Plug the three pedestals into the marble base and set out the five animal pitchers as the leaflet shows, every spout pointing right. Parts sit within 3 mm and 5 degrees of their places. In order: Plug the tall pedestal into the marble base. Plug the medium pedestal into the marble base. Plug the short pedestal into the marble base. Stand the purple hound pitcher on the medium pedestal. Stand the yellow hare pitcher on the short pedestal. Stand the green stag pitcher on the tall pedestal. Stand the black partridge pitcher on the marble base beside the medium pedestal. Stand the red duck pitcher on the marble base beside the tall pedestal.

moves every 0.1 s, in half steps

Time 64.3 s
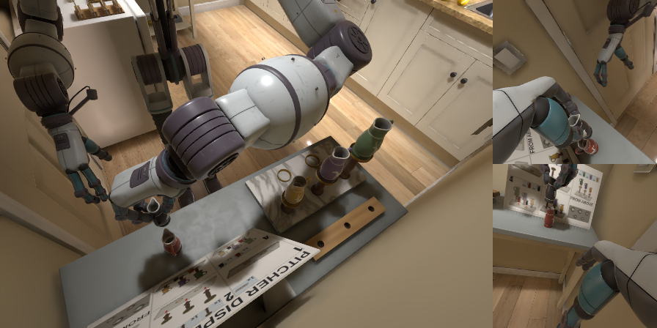C555 R409654340523597500521495402119t521486652i530630654m506630655e334610465 L465616301500600499597500524015t522460653i530422655m506426653e565578387

L565506569501446502500
L566510566503446501500
L569508563503448501500
L572508559501448502500
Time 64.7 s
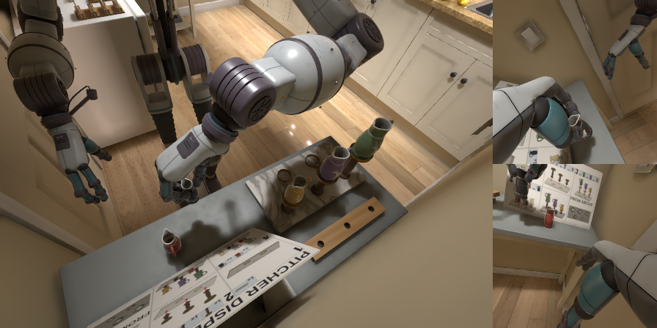C555 R409654340523597500521495402119t521486652i530630654m506630655e334610465 L480618316500600500580500560015t522460653i530422655m506426653e581582409

L574508556500448500500
L575510553500446500500
L575508549500446500500
L577510548502448499500
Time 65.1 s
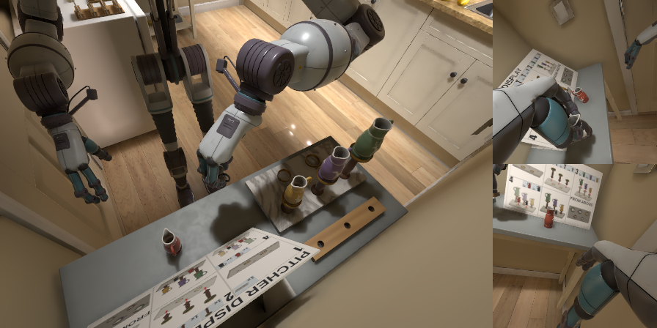C555 R409654340523597500521495402119t521486652i530630654m506630655e334610465 L497619327499600499549501587015t522460653i530422655m506426653e590585430

L580508544501448497500t501491498i499510497
L583510541501446497500
L584510538502446499500e519496570
L586508537502448499500e517492565
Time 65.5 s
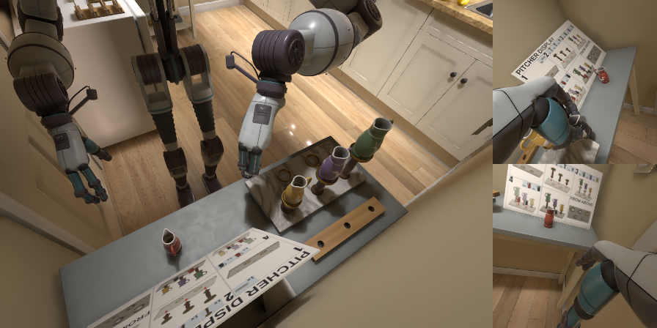C555 R409654340523597500521495402119t521486652i530630654m506630655e334610465 L515621336499600499511501599015t521460653i529422655m506427653e595585448

L587510535501448497500e512494560
L588512532501446497500e507494554
L581528528501450497500e503500549
L573546525501456497500e496506544
